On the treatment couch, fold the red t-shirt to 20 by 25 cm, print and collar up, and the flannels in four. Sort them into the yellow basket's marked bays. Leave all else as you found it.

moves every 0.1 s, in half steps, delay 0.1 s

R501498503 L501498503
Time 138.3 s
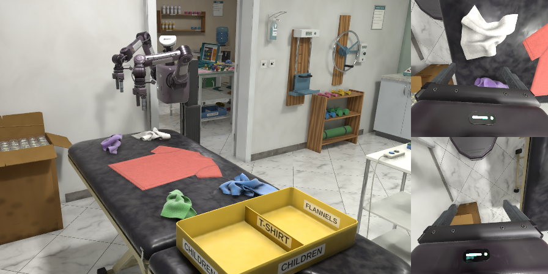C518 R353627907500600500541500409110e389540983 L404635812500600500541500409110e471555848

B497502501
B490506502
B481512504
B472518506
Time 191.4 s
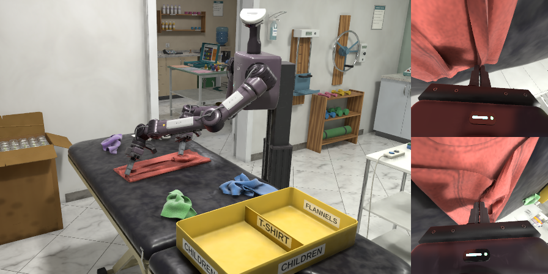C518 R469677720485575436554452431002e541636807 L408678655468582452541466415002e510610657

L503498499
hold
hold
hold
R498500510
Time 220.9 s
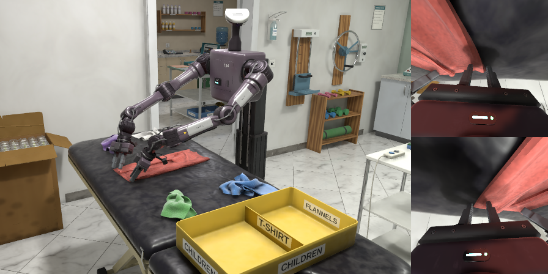C518 R391681681481583448591494458031e447602777 L415681649444583498513506401031e525610680

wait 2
R505500504
L506500502
hold
R503502503 L504500502
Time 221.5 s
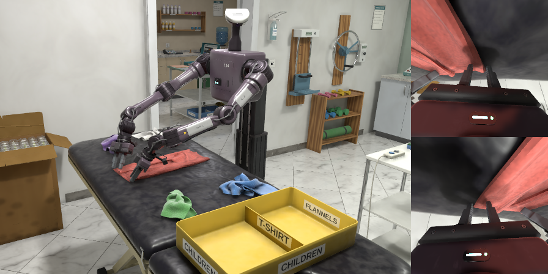C518 R391681682481583448591494458031e447602777 L415681649444583498513506401031e525610680

R503502503500500500495 L504502502500500500495
R505502504
hold
L504502502
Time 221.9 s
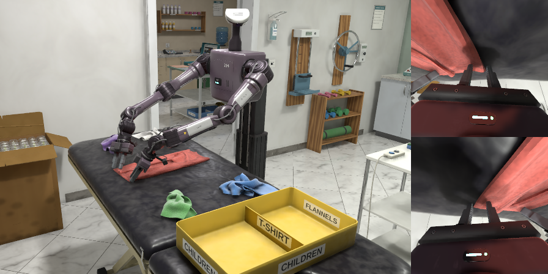C518 R391681681481583447591494458026e447602777 L415681649444583498513506401027e525610680

L504504502
R503504503
R503504503502500501495 L506502502498498499495
hold
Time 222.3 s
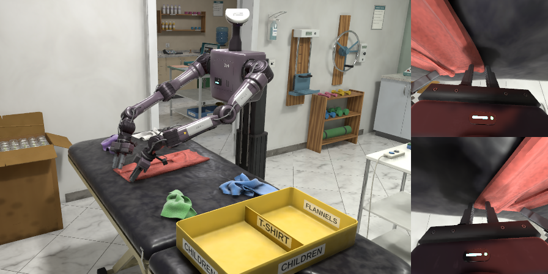C518 R391681681482583447591494458022e447602777 L414681650444583498513506401022e525610680

R505502504502500501495 L505504504501500498495
R507502503 L504504506
R506504502500500500494 L504504506500500500494
R507504503 L504504506
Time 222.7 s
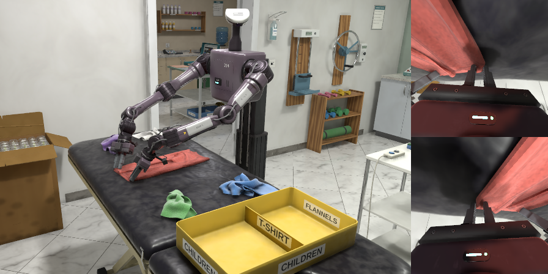C518 R392681681482583447591494458012e447602777 L414681650444583498513506401012e525610680

R507504505503502499497 L505504504498500499497
R507504503 L505504509499500497500
R506506502502500501495
R508506501 L504506506501500498495
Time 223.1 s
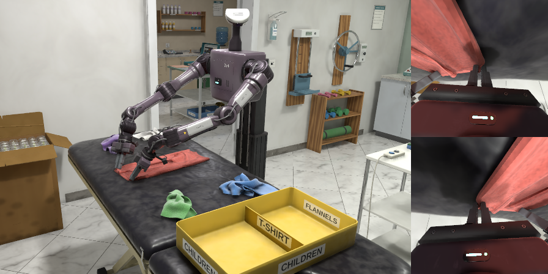C518 R392681681482583448590493458003e447602777 L414681651444583498513506401007e525611681

R507504503 L503506508
R508504501 L503506508
L505504509
hold
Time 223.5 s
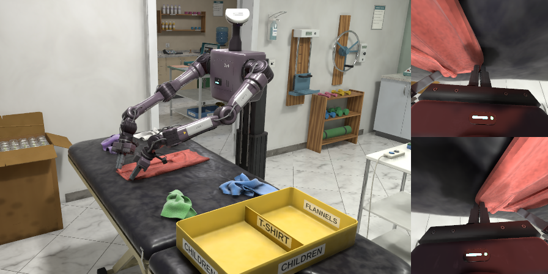C518 R393681680481583448591494458002e447603777 L414681652444583498513506401003e525611681

hold
L506506502
hold
R506504502
hold
R507502505 L506502502
R513490510500500500500 L512490507498500499500
R522472516499500502500 L522474514497500503500
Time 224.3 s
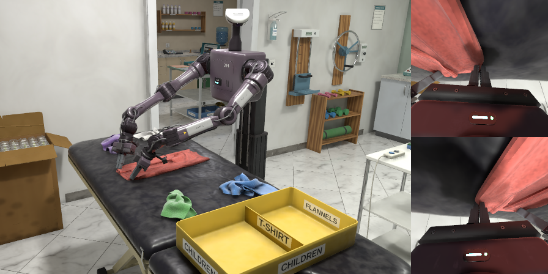C518 R393681680481583448591494458002e447603778 L414681652444583498513506401003e526612681

R529452523496500505500 L532454522496500505500
R536438528493500506500 L539440526497500507500
R540438533492500508500 L543436527495500511500
R540438533490500509500 L543440527494498513500
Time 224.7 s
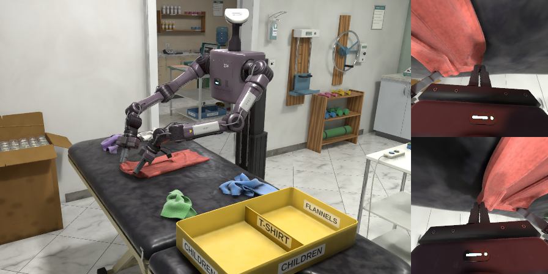C518 R399673685479581446591496458002e444607792 L420673656442581495513504401003e537621681

R539440530487500510500 L541442526496500515500
R540442528484500511500 L540440528497500518500
R542442529482500512500 L542442529496500520500
R545442532482500512500e505496570 L546444531494500519500
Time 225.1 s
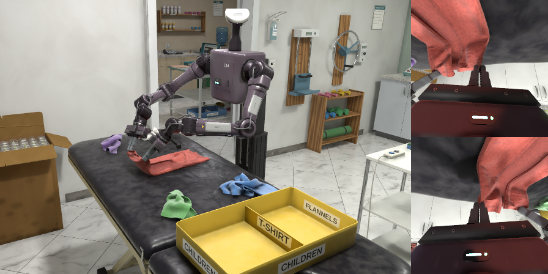C518 R407659692473574439591499458002e444609809 L429659662433574492514502401003e552628683

R547446533483500510500e505490565 L547446531495500517500
R547450533484500506500 L547450531497500516500
R549456534487500505500 L549454532498500514500
R550458535491500507500 L550458535497500512500
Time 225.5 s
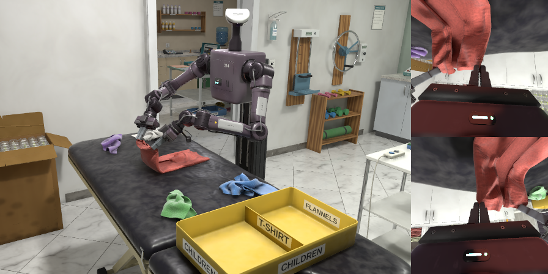C518 R417647699468563430591499458002e446607825 L439648669424564490514500401003e566633685

R552460536491500505500 L551462537498500510500
R553464538492500503500 L553464538499500508500
R551470537494500504500 L551470537499500508500
R547474533495500502500 L546474535499500506500
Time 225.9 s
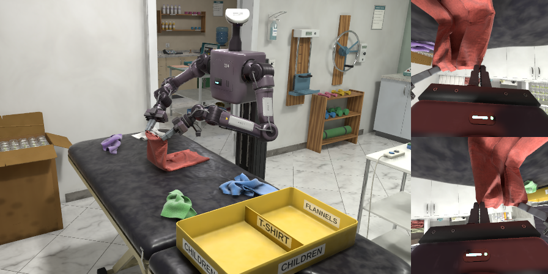C518 R429639707465557426591500458002e449604837 L451639677419557488514500401003e579634688

R538480527 L538480527
R528486521497500501500 L529486519499500502500
R515492511 L515494511
hold
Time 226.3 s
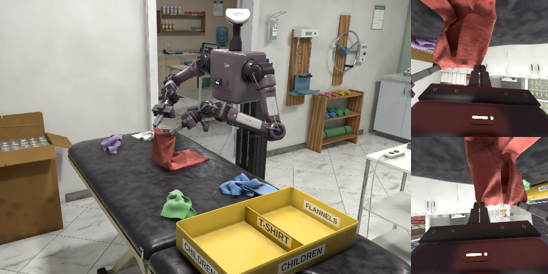C518 R437634713465555424591500458002e451600844 L459634683417555488514500401003e588633690

hold
hold
hold
hold
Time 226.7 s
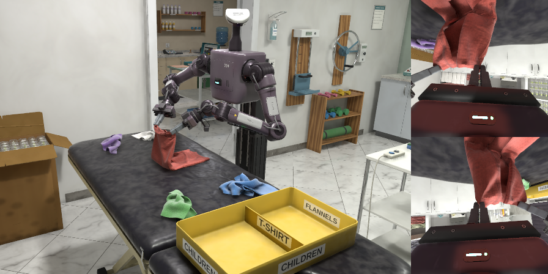C518 R437634714465554424591500458002e451600845 L459634684417554488514500401003e589633690

hold
L503502499
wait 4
R506500502 L506498502
R517504512 L519502511
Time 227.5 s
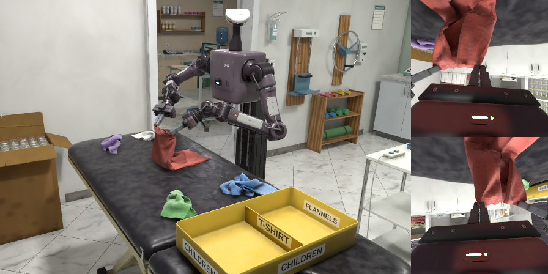C518 R437634714465554424591500458002e451600845 L459635684417554488514500401003e589633690

R531510524 L535508519
R546516535499500502500 L551514528501502503500
R556522542 L561520535
R558528542e518486529 L562526538
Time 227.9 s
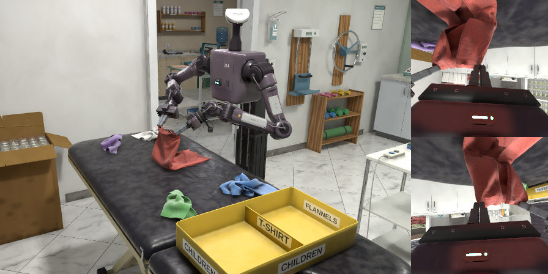C518 R443637718465554424591500458002e453598849 L466637687417554489513500401003e598631691

R554532541 L559530536
R551538539502500501500 L553536534499500497500
R550542537504498500500 L550542535500502496500
R549546534505496498500 L550548535501504494500
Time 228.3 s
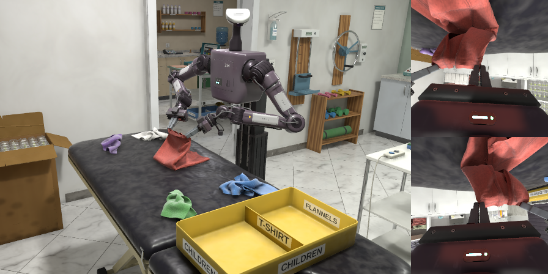C518 R455644727465555424591500458002e457596856 L479644695417554489513500401003e614623695

R548552536508496497500 L550552537501504492500
R549556534511496496500 L548556536500504489500
R547556533511494496500 L546558535500506489500
R547556533511494496500 L545558532500506489500
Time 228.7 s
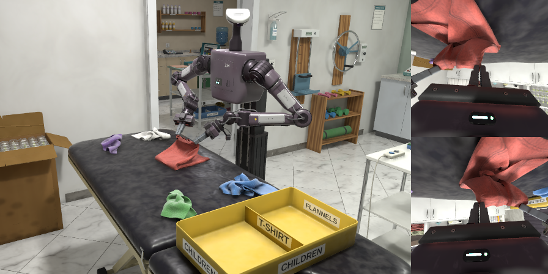C518 R466655735468560426592500461002e462598858 L489655703420560492510500400003e623617698

R547556533511494496500 L545556532501506487500
R542552529511496496500 L541552531500504489500
R535548526510496498500 L536546527502504490500
R530538522508496497500 L530538522501504492500
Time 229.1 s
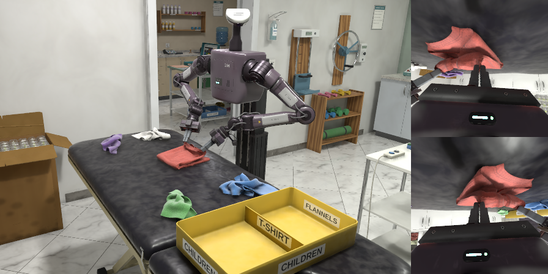C518 R475668742473566430594500465002e465600859 L498667710425566496506500400003e627613700

R522528516505496498500 L522528516501504494500
R514514508 L512516507
L506504502
hold
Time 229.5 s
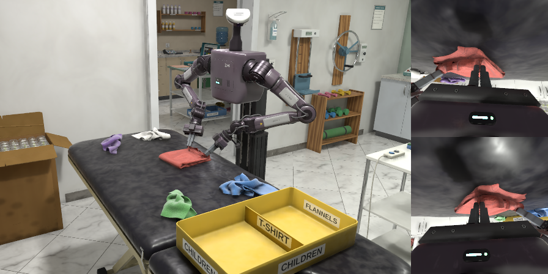C518 R480674745476569432594500467002e467602860 L503674714428569498503501400003e628612701

R499500502
hold
hold
R500500500
L500500500
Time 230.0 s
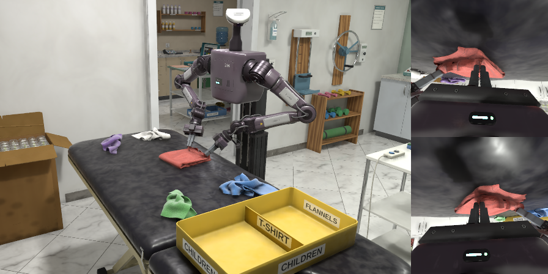C518 R480674745476569432594500467002e467602860 L503674714428569498503501400003e629612701

R500500500
hold
hold
hold
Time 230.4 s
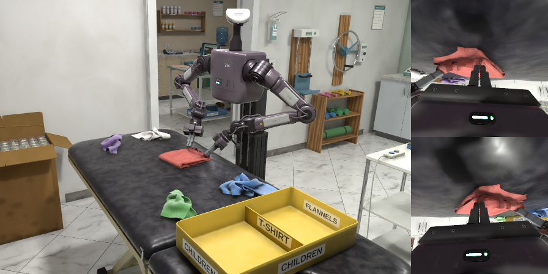C518 R479674745476569432594500467002e467602860 L503674713428569498504501400003e628612701

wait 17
R505502504500500500510 L506502502500500500510
R509502508500500500531 L511504505500500500529
R511492516 L515496504
R507482518500500500535 L519482502500500500536
R502472516 L515472496
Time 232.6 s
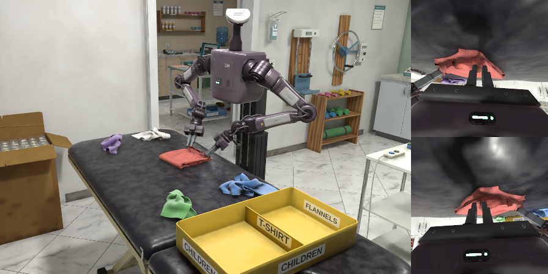C518 R480674747476570432594500467018e467601860 L505674714428570498504501400017e630611701

R498466510 L509466493
R496468505 L505470493
R496476500 L502478496
R498488499 L501488498
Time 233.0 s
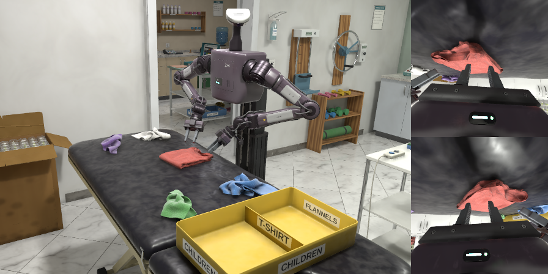C518 R480668749476570432595500467039e465595863 L507668713428570498504501400039e632606697

hold
hold
hold
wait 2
R487492490503492503503 L487492490496508498503
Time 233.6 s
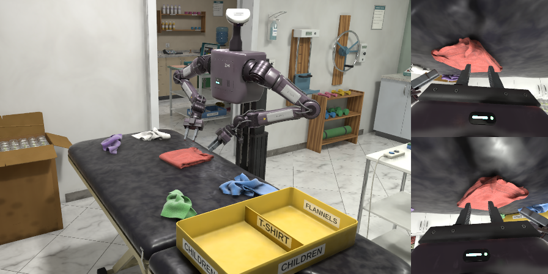C518 R480666749476570432595500467039e465594863 L507666713428570498504501400039e632606697

R472484479504484506506 L472484479493518497506
R455480468508476508500 L457478468489526495500
R447478462511470509508 L449478461488530493500
R446480464511468509500 L448482460486532492500
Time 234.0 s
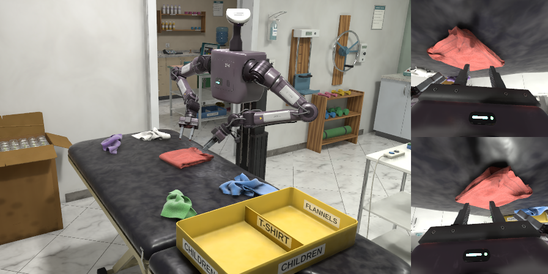C518 R473663744482571432598506481048e460590861 L499663708430571504489494401045e627609689

R451484466512468507500 L450486463487532490500
R459492469515468506500 L455490474489532491500
R463498469517468507500e467526451 L457496479490534489503
R466500468517468505500 L458502482490534487500
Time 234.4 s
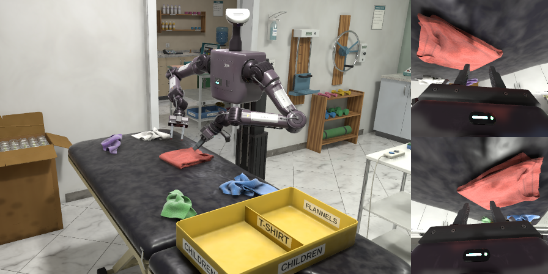C518 R462660736494577437599513506047e454590856 L488660700437577513465487407045e609617677

R469504467518468503500 L458504482493532486500
R470506468519468502500 L459506484494530484500
R474508469519468502500 L461506485493530482500e390492462
R478510471520470500500 L464508487493532480500e390472453
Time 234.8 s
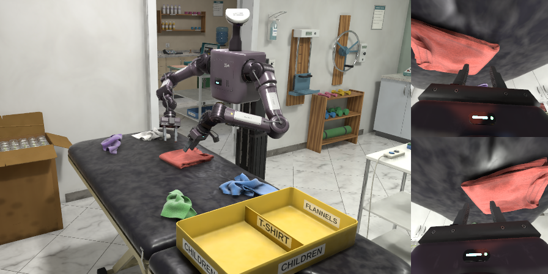C518 R454661728506585447594513531047e447597841 L478662696451584522442487419048e587622670

R480512470522472499500 L466510488494530478500e393460454
R484514471522474499500 L470512489495526481500e403460467
R489514476520476498500e476496414 L474512489495524481500e415462479
R495514482516480498500e482486431 L483512495496518483500e429464487
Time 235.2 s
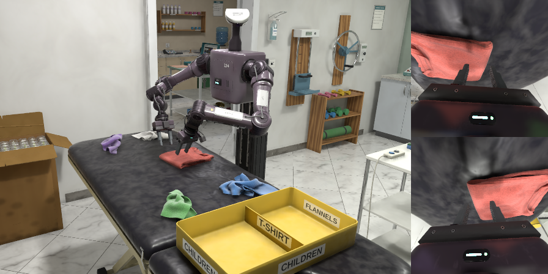C518 R449665721517592464585505552047e441600822 L471665693470591527425495434048e564614661

R497510488511486500500e486484446 L488508497498514488500e447468490
R500504496506494501500 L496504500498508495500e472482494
L500500500
hold
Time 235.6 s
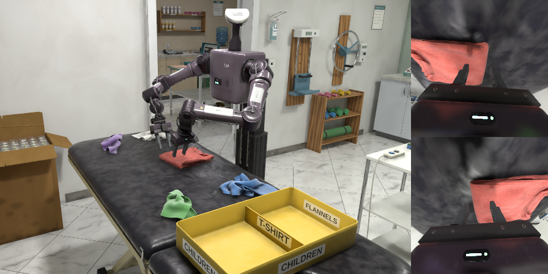C518 R448667719520594473581500559047e438598811 L468667692480594528419500441048e553608658

hold
R496526500502500496500e497494488 L502524496502498496500e493492497
R490552502505500493500e497496481 L501550492505498493500e488484493
R491560501 L501560494504498495500e489482491
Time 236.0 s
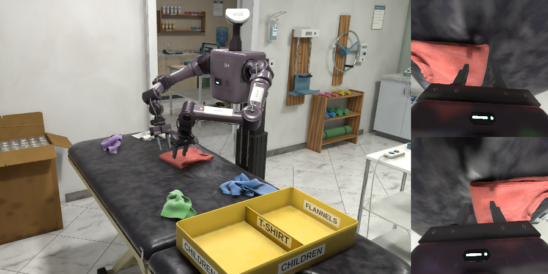C518 R448670719522594474581498559047e437597811 L468670692481594529419502441048e553607658

R497556501501500498500 L502556496e490486493
R503534503 L503532499e493492497
L504508502
L504498502500500500500
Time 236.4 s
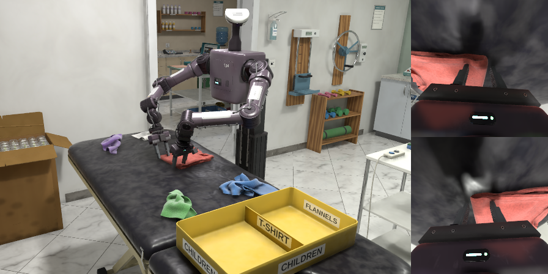C518 R447680719524594475580496559047e438599808 L468680691482594530420504440048e552604656

hold
hold
R502500501
R502502501 L502502501
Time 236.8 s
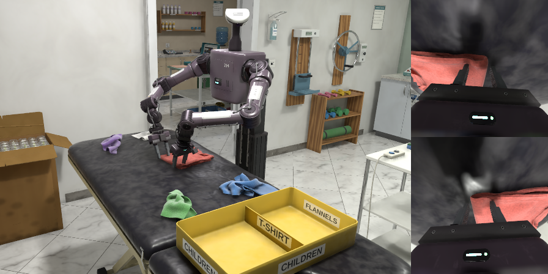C518 R447680719523594475581496559047e438600808 L468680691483594530420504440048e552604656

hold
R502504501
L502502501
hold
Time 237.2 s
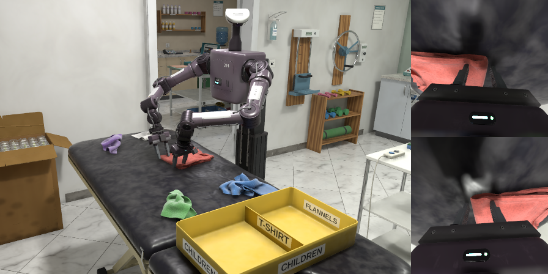C518 R447681719523594475581496559047e439600808 L468680691483594530420504440048e552604656

R501502503
L502502501
R501504503
hold
L502502501
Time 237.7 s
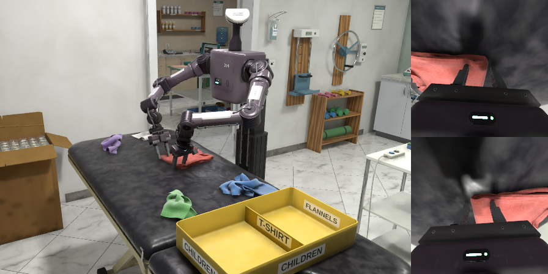C518 R447681719524594475581496559047e439600808 L468681691483594530420504440048e552605656

hold
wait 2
R502504501503500497500 L502504501502500494500
R502506501506500492494 L502504501506500492492
R501504503505500493500
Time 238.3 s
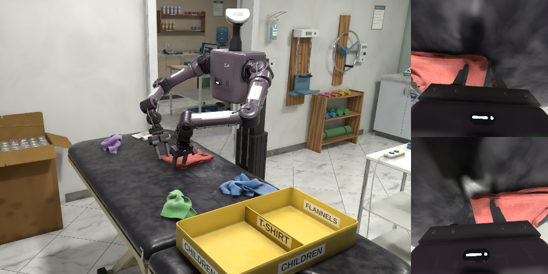C518 R447681719526594476580493559047e439600807 L468681691485594532420507440048e551605657

L502500501501500498500
hold
L502502501
R502502501499500502497
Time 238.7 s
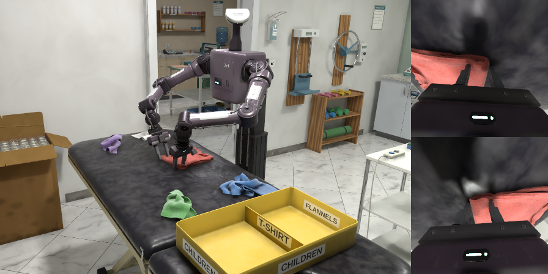C518 R447681719528593478580490559042e439600805 L468681691487594533420510440041e549604657

R502504501
L502502501
R499504502500500500495 L502502501500500500494
R501504503 L503502503
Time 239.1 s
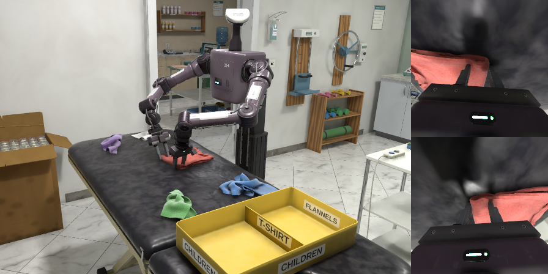C518 R447681719528593478580490559035e439600806 L468681691487594533420510440041e549604657

R505504504499500502493 L507502505499500502490
R507504505 L508502506499500502490
R506504507500500500492 L507502505500500500490
R506504507 L507504505500500500490
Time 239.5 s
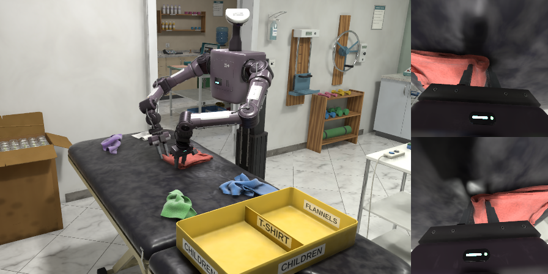C518 R448681719528593477580491559023e439600806 L469681691486593533420509440026e550605657

R506504507502500501493 L507502505500500500490
R508506508 L508502506
R506506507499500502493 L509504504498500499492
R508504508 L508504506
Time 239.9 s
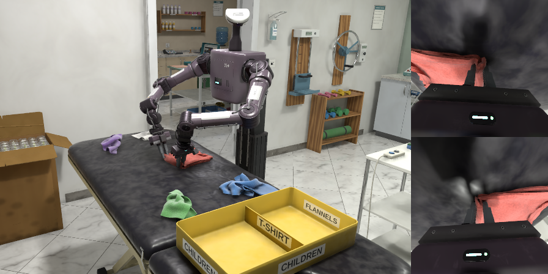C518 R449681720528593478580490559011e439600807 L470681692486593533420510440012e551605657

R508506508500500500495 L508506506500502500494
R508506508502500501495 L509504504500502500495
R508506508 L509504504
R509506508 L511504505
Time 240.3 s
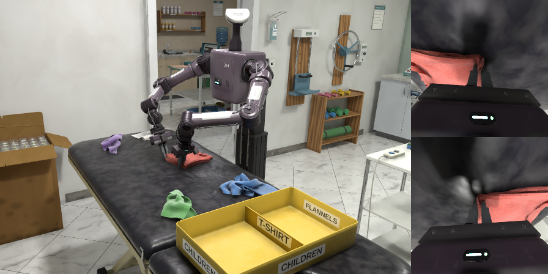C518 R450681721527593477580491559008e439600808 L471681693486593533420509441008e551605657

R509506510 L511504505
R508504508 L509504504
hold
hold
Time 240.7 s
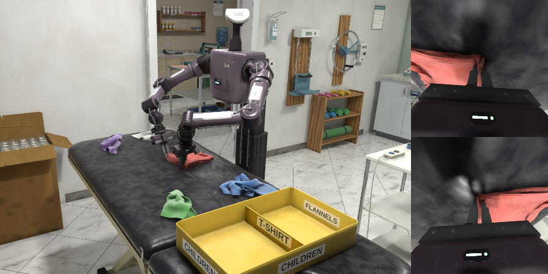C518 R451681722527593477580491559007e439600809 L472681694486593533420509441008e552605657

hold
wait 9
R504488506498500504500 L506488502497500503500e501488492
R504468506495500507500 L506468502493500506500e508474482
R503448503493500510500 L502446501491500511500e513472480
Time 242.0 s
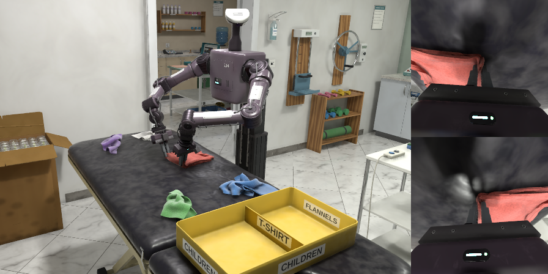C518 R451679722526594476580493559007e439600810 L472679694485594532420507441008e553604656

R500432500490500513500 L501432498489500515500
R493428495488500517500 L494428493487500516500
R484428491488500519500 L485428489486502518500
R476428485485502520500 L474430484485502520500
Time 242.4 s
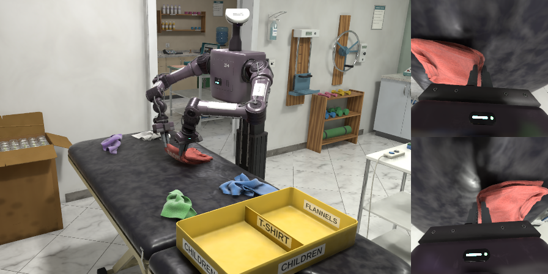C518 R450665721515594469580506559007e437596816 L471664693475594523420493441007e557599651

R471432481484502522500 L467432479485502520500
R466432477484502522500 L465432476486502522500
R463434475484502522500 L461432474484502522500
R463438475484502522500 L461438474484502522500
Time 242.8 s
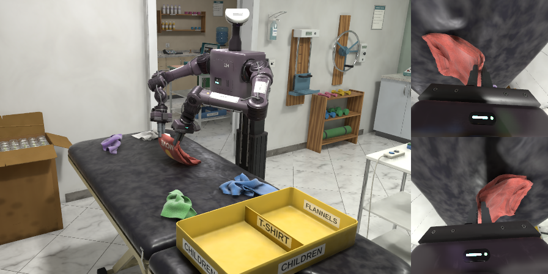C518 R443650717500591458579526556007e436591819 L463650688460591513422474444007e558594649

R462444477487502520500 L459442474486502522500
R458446476487502520500 L459446474487502520500
R456448475487502520500 L455448474488502519500
R452448475488502519500 L448450473488502519500
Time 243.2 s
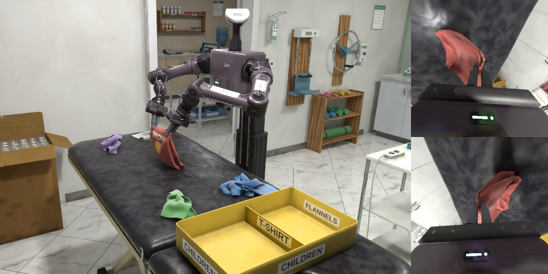C518 R434637711486585449574543551007e435587819 L454637682447585505426456449007e557590648

R448448473488502519500 L445450472488502519500
R445454472488504519500 L444452469488502519500
R444456469486504518500 L442456468488502519500
R443462471488502517500e496488489 L442462468488502517500
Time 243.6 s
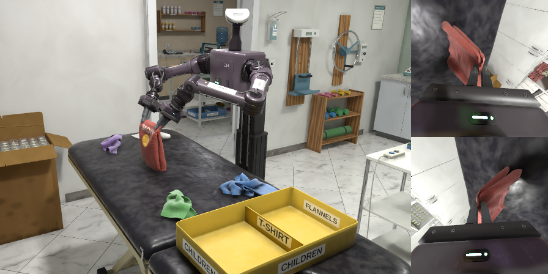C518 R421627705473577442568558545007e434585819 L441627675436577498432442455007e554588648

R441468470491502516500 L440468468489502515500
R441476470490502513500 L439476469489502515500
R442484473490502513500 L441484470492502514500
R442488473493502512500 L440488472493502512500
